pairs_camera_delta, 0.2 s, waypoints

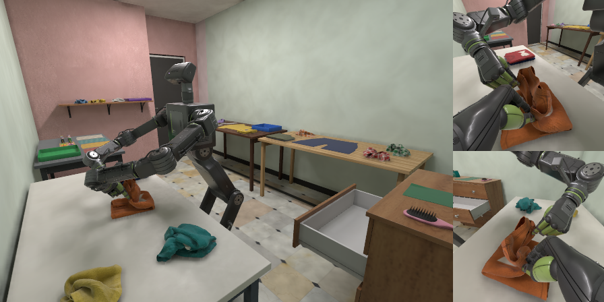R -558 196 1179, 47 73 49, 52 22 -82, 0, tips 16 44 124, 17 59 125, 5 48 125, -13 47 122, -28 49 109. L -484 221 1078, 48 73 49, 51 22 -83, 0, tips 14 -43 125, 16 -56 127, 7 -45 63, -10 -43 56, -22 -42 51. Base. Camera 1370, -2 -96 -27

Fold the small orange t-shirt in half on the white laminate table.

R: position x=-15 y=+25 z=-1 rotation rx=+1.8 ry=+0.7 rz=-2.6 thumb thumb_x=+4 thumb_y=+36 thumb_z=-22 index index_x=+3 index_y=-23 index_z=-10 middle middle_x=+1 middle_y=-10 middle_z=-7 ring ring_x=+0 ring_y=+0 ring_z=+0 little little_x=+0 little_y=+1 little_z=+0 | L: position x=-12 y=+25 z=+0 rotation rx=+1.4 ry=+0.6 rz=-2.3 thumb thumb_x=+6 thumb_y=-41 thumb_z=-23 index index_x=+9 index_y=+43 index_z=-25 middle middle_x=+0 middle_y=+0 middle_z=+0 ring ring_x=+0 ring_y=+0 ring_z=-1 little little_x=+0 little_y=+0 little_z=+0
